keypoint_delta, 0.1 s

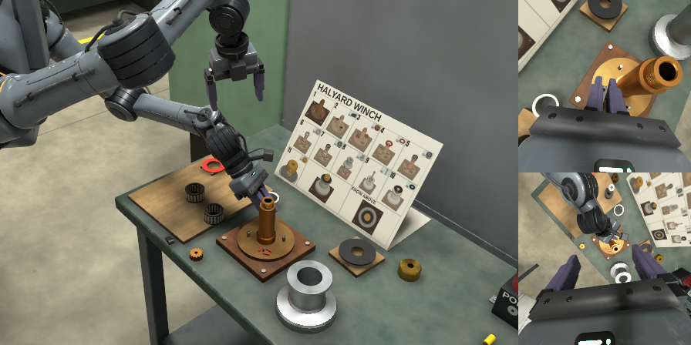R -29 655 1156, 7 99 13, 95 -10 29, 94. L 59 972 1149, 57 77 -29, -45 0 -89, 12. Base. Camera 1050, 2 60 80, 100 -3 0

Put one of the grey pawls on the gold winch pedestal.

R500501501499499499499499499 L501506497506499509495499488 B500500500
